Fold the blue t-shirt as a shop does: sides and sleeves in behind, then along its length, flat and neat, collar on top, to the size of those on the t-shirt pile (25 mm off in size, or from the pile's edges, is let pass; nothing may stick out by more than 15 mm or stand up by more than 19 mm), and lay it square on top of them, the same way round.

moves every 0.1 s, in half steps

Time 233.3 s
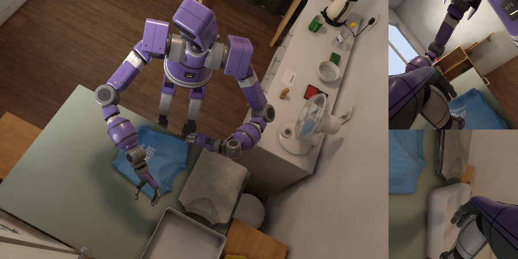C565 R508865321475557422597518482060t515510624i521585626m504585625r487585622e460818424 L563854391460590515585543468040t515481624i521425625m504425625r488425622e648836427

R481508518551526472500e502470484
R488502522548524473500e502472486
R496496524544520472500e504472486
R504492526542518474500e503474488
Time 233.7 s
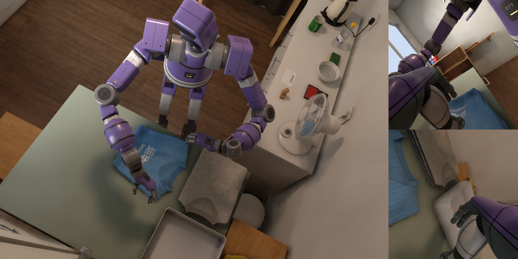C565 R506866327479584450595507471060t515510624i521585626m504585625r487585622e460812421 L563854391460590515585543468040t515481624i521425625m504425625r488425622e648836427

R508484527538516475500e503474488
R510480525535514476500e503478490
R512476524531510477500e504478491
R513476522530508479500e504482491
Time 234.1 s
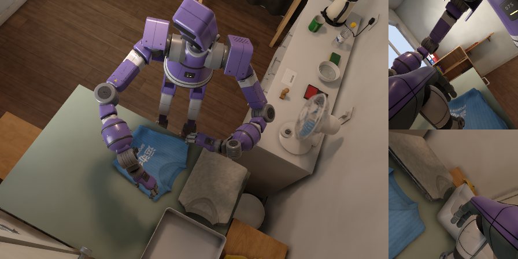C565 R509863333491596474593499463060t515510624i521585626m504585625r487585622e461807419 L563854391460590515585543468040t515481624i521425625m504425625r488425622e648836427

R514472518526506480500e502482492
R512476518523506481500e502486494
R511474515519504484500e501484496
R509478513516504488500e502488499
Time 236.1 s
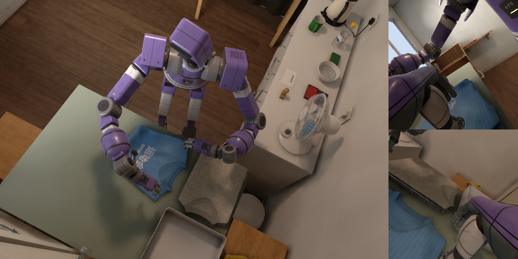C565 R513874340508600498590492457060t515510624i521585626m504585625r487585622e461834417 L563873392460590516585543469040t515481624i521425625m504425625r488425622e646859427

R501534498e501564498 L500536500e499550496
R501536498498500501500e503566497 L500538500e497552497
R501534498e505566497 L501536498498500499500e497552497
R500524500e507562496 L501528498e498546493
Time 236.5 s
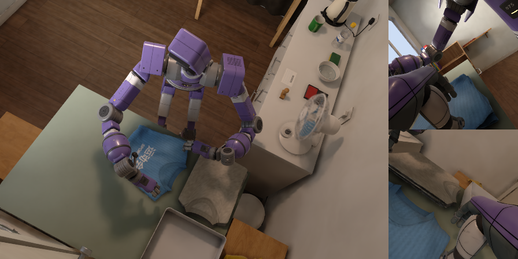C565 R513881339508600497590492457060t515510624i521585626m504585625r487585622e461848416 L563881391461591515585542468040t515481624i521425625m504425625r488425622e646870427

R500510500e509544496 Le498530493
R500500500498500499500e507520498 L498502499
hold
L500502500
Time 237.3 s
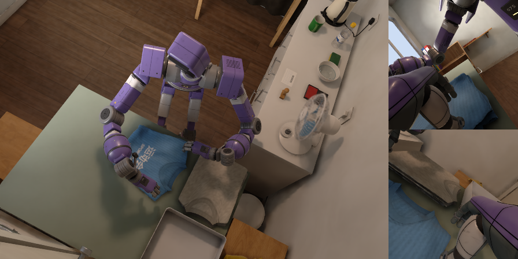C565 R513882339507600496590492457059t515510624i521585626m504584625r487584622e463854415 L563882391460590515585543469039t515480624i521426625m504426625r488425622e645874426

R510520494501500502500t500502500r500498500 L505518497503496513500
R510522494503500503500t500512499i500494499m500496499r500496500 L505520497505496514500t500499500m500501500r499501500
R510520494503500505500t500503500i500498500m500496500 L504518499505496514500t500497500i500501500
R510520494t500501500i500496500m500495500r500497500 L502518499505496514500t500499500i500500501
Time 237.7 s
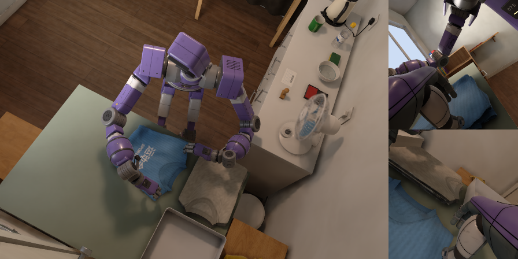C565 R515887338505600498590495457049t515517624i521581625m504581625r487581622e465854414 L564886391449585516580553473037t515479624i521427625m504427625r487426622e645876431

R509520496501500504500t500503500i500497500m500498500r500498500 L502518499505494514500t500497500i500501500m500501500r500501500
R509520496t500499500i500499500r500499500 L504520499505494514500t499500500i500501500
R510520494501500502500t500501500i500499500m500499500r500498500 L504520499505496514500t499500500
R510520494501500502500t500508499i500494500m500496500 L502518499505496514500t500501500i500501500
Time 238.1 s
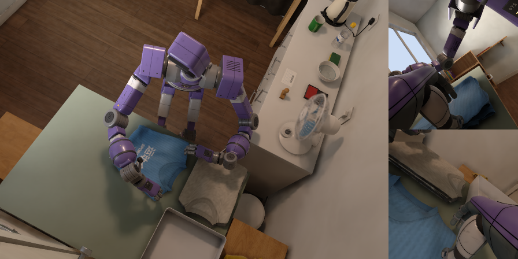C565 R517891337503600499590497457047t515517624i521579626m504579625r487579622e468855413 L564890390440578517575562478035t515478624i521428625m504428625r487427622e644879436

R507520496501500502500t500500501i500497500m500498500 L502516499504496509500
R502520499t500498500 L500516500
R502520501 L498514501
R500520500t500498500 L498514501
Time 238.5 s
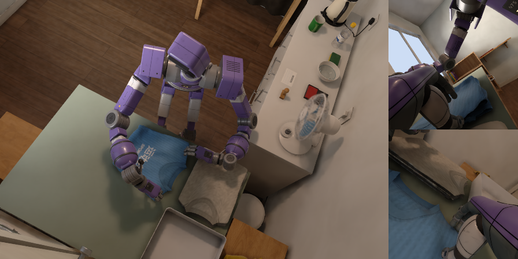C565 R518895337502600500590498457045t515517624i521576626m504577625r487578622e469856413 L564893391438576517574565480035t515478624i521428625m504428625r487427622e643881438

R500520500 L498514499
R500520500 L498514499
R500516500 L495510503
R500510500 L491504504
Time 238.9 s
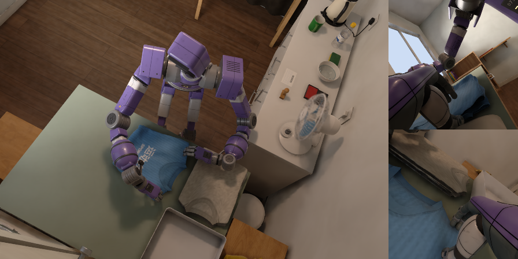C565 R518899337502600500590498457045t515517624i521576626m504577625r487578622e470858413 L563895391438577517574564480035t515478624i521428625m504428625r487427622e643881439

R500506500 L486502505
R500506500 L486500505
R500508500 L486500505
R500508500 L487500503
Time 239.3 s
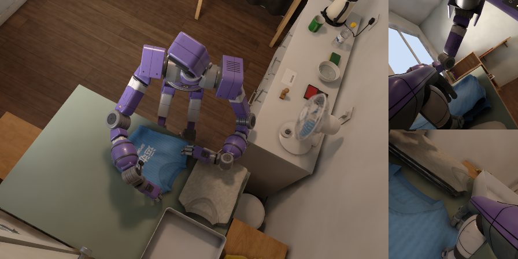C565 R518900336502600500590498457045t515517624i521576626m504577625r487578622e470858413 L560895392438576517574564480035t515478624i521428625m504428625r487427622e642882439

R500506500 L487500503
R500506500 L486500505
R500508500 L484500504
R500508500 L484500504
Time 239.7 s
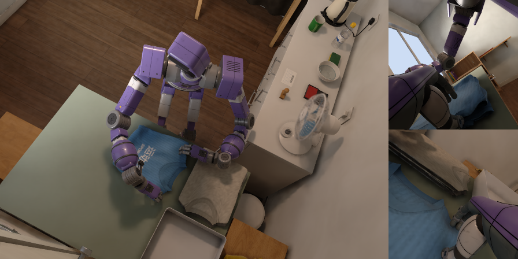C565 R518900336502600500590498457045t515517624i521576626m504577625r487578622e471858413 L557895393438576517574564480035t515478624i521428625m504428625r487427622e640883439

R498508499 L491500502
hold
R500508500 L500500500
hold
Rt499500500
hold
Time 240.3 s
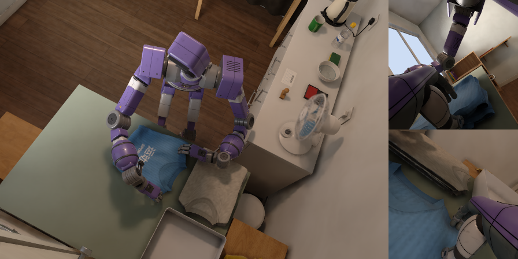C565 R518901336501600500590499457045t516517624i521576626m504577625r487578622e471858413 L557895393438576517574564480035t515478624i521428625m504428625r487427622e640883439

L498502499498500493500
Rt498500500 L496502499494500482500
L494502500492500475500
L494502500492500475500
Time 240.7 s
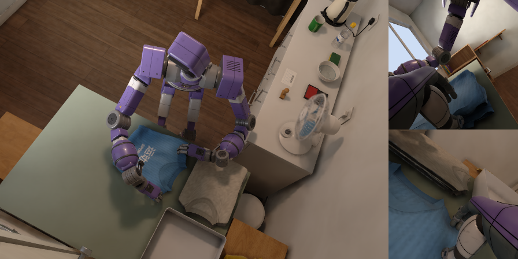C565 R518901336501600500590499457045t515517624i521576625m504577625r487578622e471858413 L556896393448584514581554477035t515478624i521428625m504428625r487427622e641882436

R499510502 L493502502494500476500
L493502502494500474500
R498510499 L494504500492500473500
L494504500492500473500
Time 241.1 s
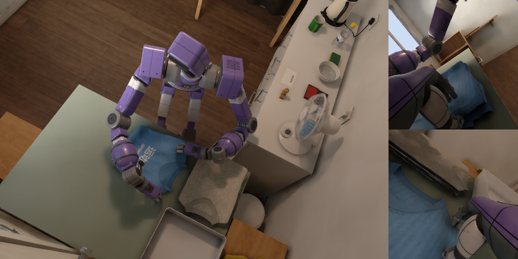C565 R518901336501600500590499457045t515517624i521576625m504577625r487578622e471858413 L556897393465593509590536475035t515478624i521428625m504428625r487427622e642879431

L493502502492500475500
L494502500492500475500
L496502499496500483500
L498502499
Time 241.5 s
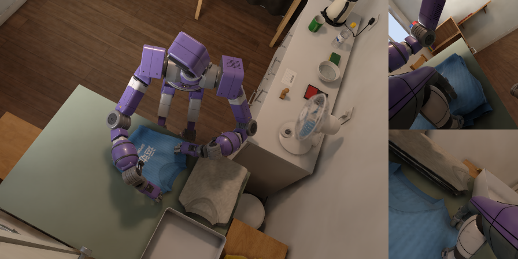C565 R518901336501600500590499457045t515517624i521576625m504577625r487578622e471858413 L555897393480598505594521474035t515478624i521428625m504428625r487427622e640877426

hold
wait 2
Rt499502500i500497500m500498500r500497500 Lt500497500i500503500m500503500r500504500
Rt499505500i500495500m500495500r500495500 Lt500495500i500505500m500505500r500506500
Rt500505500i500495500r500495500 Li500505500
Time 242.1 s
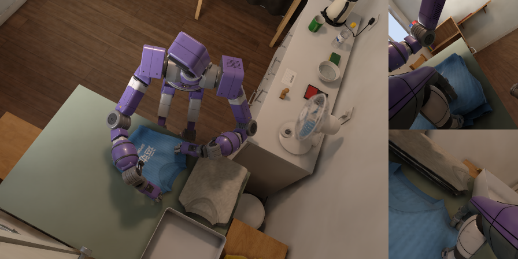C565 R518901336501600500590499457043t515517624i521574626m504575625r487576622e471858413 L555897393479598506594521474031t515476624i521431625m504430625r487430622e640877426

Ri500494500m500495500r500495500 Lt500495500i500505500m500505500r500506500
Ri500494500m500495500r500495500 Lt500496500i500505500m500505500r500506500
Rt499505500i500494500r500495500 Lt500496500i500505500m500505500r500506500
Ri500494500m500495500r500495500 Lt500496500i500506500m500505500r500506500
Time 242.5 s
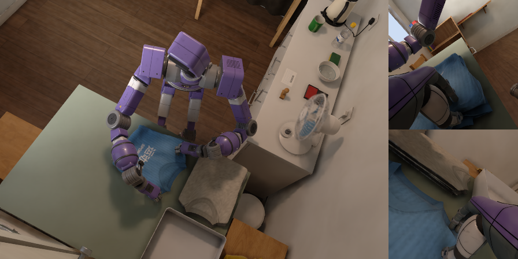C565 R518901336501600500590499457035t516518624i521568626m504569625r487569622e471858413 L555897393479598506594521474019t515471624i521437626m504437625r487437622e640877426

Rt499502500i500494500m500495500r500495500 Lt500496500i500506500m500505500r500506500
Rt499501500i500494500r500495500 Lt500495500i500506500m500505500r500506500
Ri500493499m500495500r500495500 Lt500495500i500506500m500505500r500506499
Ri500493499m500495500r500495500 Lt500495500i500506500m500505500r500506499
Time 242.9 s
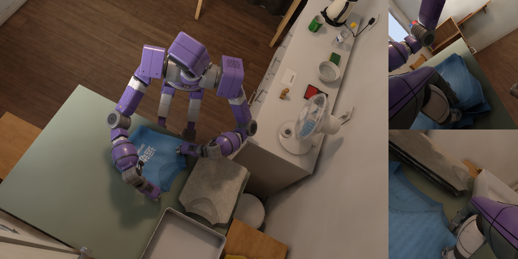C565 R518901336501600500590499457030t516517625i521562626m504564625r487563622e471858413 L555897393479598506594521474008t515466625i521444626m504442625r487445622e640877426

Ri500493499m500495500r500494500 Lt500495500i500506500m500505500r500506500
Rm500495500r500494500 Lt500495500i500507499m500505500r500505500
Ri500495500m500495500r500494500 Lt500494500i500507498m500505500r500505500
Ri500495500m500495500r500494500 Lt500493499m500506499
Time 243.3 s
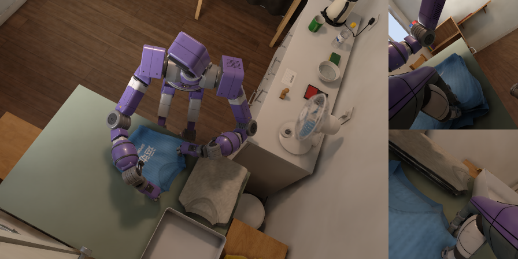C565 R518901336501600500590499457025t516517625i521556626m504558625r487556622e471858413 L555897393479598506594521474000t515464626i521449626m504447626r487451622e640877426

Ri500495500m500495500r500494500 Lt500495499i500503499m500504499
Ri500493499m500495500r500494500 Lt501482494i499511496m500505497
Ri500493499m500494500r500494500 Lt503470487i498518492m501508495
Rm500494499 Lt505461479i497524488m501511493
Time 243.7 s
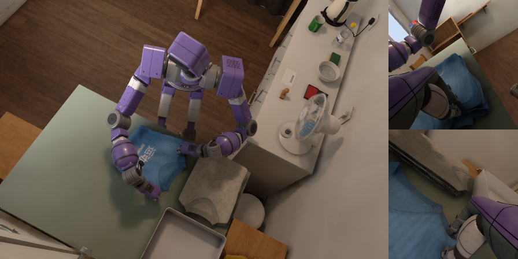C565 R518900336501600499590498457020t516517625i522551626m504553626r487549622e471858413 L555897393479598506594521474000t515462625i522449626m504449626r487453621e640877426

Rm500494499 Lt505462480
Rt500515498i499495498m500497498 Lm501511494
Rt501529494i498489495m500495497 Lt505464481
Rt503541487i497482491m501491495
